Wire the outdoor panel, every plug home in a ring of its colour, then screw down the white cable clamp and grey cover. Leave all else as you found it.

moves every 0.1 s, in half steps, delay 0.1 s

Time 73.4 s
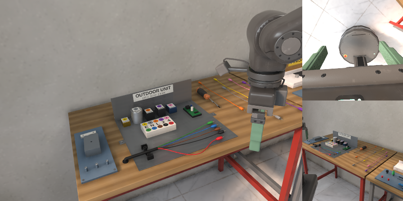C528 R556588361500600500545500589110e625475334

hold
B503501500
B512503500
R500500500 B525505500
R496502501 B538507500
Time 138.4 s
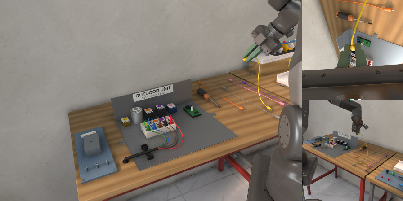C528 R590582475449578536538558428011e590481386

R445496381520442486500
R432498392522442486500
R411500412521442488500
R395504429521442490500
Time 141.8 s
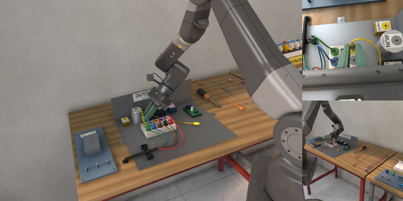C528 R483627450435572475465501594011e540507416

R500510498
R500510498
R500512498
R498514498
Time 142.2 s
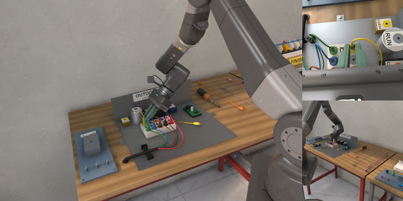C528 R483629451435571475465501594011e539508417

R498516498
R498520498
R498524498
hold
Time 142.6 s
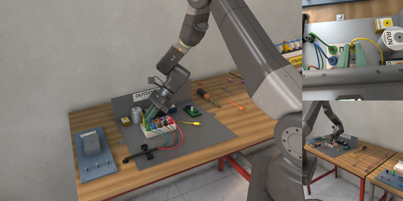C528 R483631451434571474464501593011e539510418

R498516498
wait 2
R500508498
R500500498501500496510
R502498498501500496508
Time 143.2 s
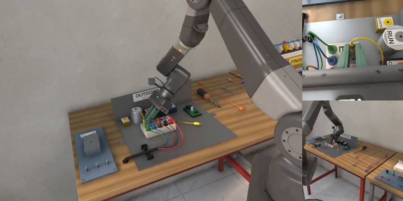C528 R483631451434570474464501593011e539510419

hold
hold
hold
R506490499
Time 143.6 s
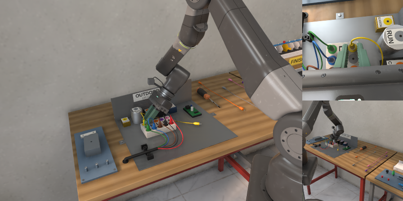C528 R483631451435571474465501594019e539510418

R514482501
R523466505495500493500
R531450509487502485500
R541440509478504472500
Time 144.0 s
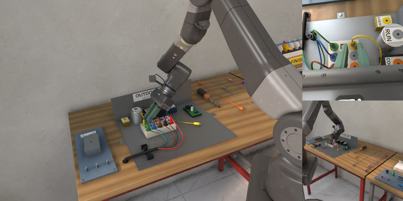C528 R486628451436572474465503593019e541507417

R552440508469506458500
R572452506465508445500
R593466505466512435500
R608476502471516430500
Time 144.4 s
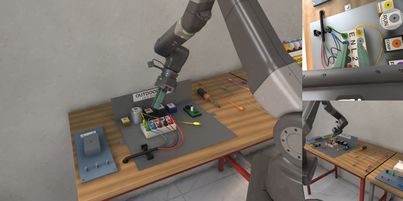C528 R497616454457581460474531591019e544503413

R615484501478518425507
R615494499487520423500
R610504494495520421526
R593524486504522419500
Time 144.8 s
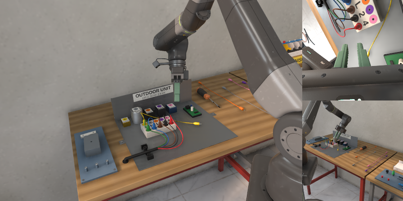C528 R520612455496586449509551585019e544504414

R573542484511522416500
R546556486519522418500
R525558489525518426500
R510546492523512444500
